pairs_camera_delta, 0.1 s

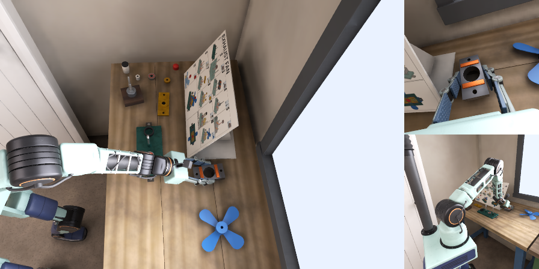R 17 140 1092, 72 19 67, 19 88 -45, 57. Base. Camera 1058, 8 -47 -88

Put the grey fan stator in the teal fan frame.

position x=-3 y=-11 z=-26 rotation rx=+0.1 ry=-0.8 rz=-2.4 grip=-15
